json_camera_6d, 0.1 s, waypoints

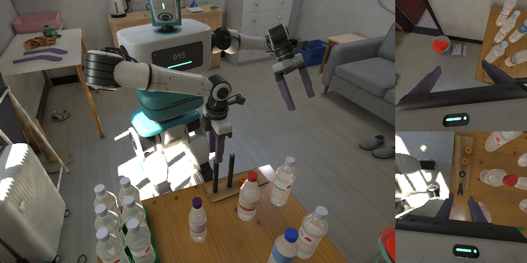R 63 80 845, 2 79 62, 33 58 -75, 45. L 395 -118 920, 40 90 16, -75 42 -51, 128. Base. Camera 1496, -2 -78 -62
{"right": {"position": [0.063, 0.080, 0.845], "rotation": [0.943, -0.220, 0.249, 0.331, 0.576, -0.747], "gripper": 0.045}, "left": {"position": [0.395, -0.118, 0.920], "rotation": [0.526, -0.083, -0.846, -0.751, 0.422, -0.509], "gripper": 0.128}, "base": [0.000, 0.000, 0.000]}

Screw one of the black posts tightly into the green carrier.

{"right": {"position": [0.066, 0.088, 0.856], "rotation": [0.947, -0.217, 0.238, 0.321, 0.572, -0.755], "gripper": 0.045}, "left": {"position": [0.394, -0.119, 0.920], "rotation": [0.526, -0.083, -0.846, -0.751, 0.422, -0.508], "gripper": 0.128}, "base": [0.000, 0.000, 0.000]}
